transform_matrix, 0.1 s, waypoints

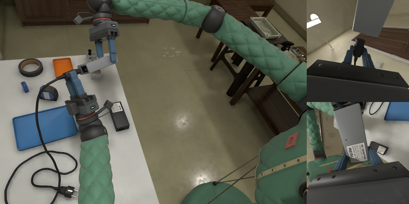R 863 7 288, -50 58 -64, 72 -12 -68, 58. L 906 156 315, 62 -36 70, 72 -12 -69, 26. Camera 575 554 872, 10 -62 -78, -90 -39 19
right matrix: 0.471 0.723 -0.505 0.863 0.807 -0.122 0.578 0.007 0.357 -0.680 -0.641 0.288; gripper: 0.058
left matrix: -0.329 0.715 0.616 0.906 -0.927 -0.120 -0.355 0.156 -0.180 -0.688 0.703 0.315; gripper: 0.026

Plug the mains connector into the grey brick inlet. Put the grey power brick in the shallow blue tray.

right matrix: 0.466 0.725 -0.507 0.863 0.807 -0.113 0.579 0.007 0.363 -0.679 -0.638 0.290; gripper: 0.048
left matrix: -0.326 0.711 0.623 0.905 -0.928 -0.117 -0.352 0.156 -0.178 -0.693 0.699 0.315; gripper: 0.000
